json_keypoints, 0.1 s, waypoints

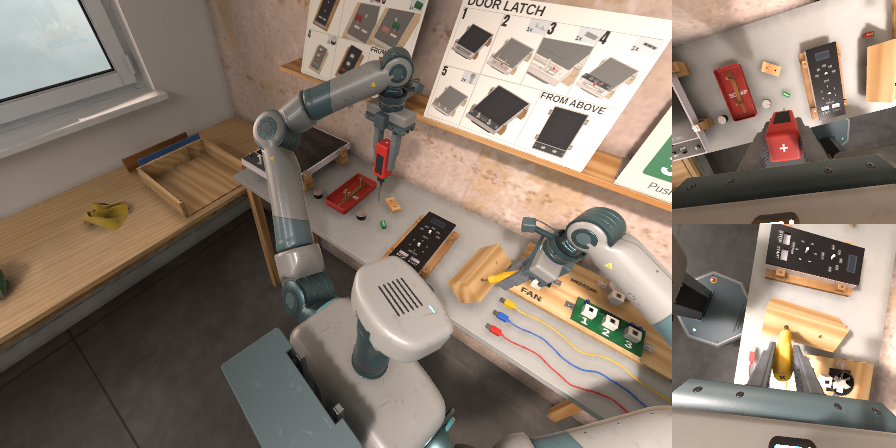R 490 -57 986, 3 27 -96, 97 21 9, 31. L 445 368 1132, 0 0 -100, 7 -100 0, 42. Base. Camera -130 -126 1654, 43 54 -72, 78 -63 0
{"right": {"points": [486.0, -89.3, 1101.7, 465.0, -62.6, 983.8, 514.4, -52.1, 988.3]}, "left": {"points": [445.1, 368.5, 1251.8, 447.5, 337.7, 1131.8, 443.1, 399.2, 1131.8]}, "base": [0.0, 0.0, 0.000]}

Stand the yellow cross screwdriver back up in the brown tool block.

{"right": {"points": [480.2, -27.2, 1111.7, 465.8, -27.7, 990.8, 505.7, -18.5, 993.0]}, "left": {"points": [444.5, 368.2, 1252.0, 447.0, 342.3, 1132.0, 443.6, 394.0, 1132.0]}, "base": [0.0, -0.4, -0.001]}
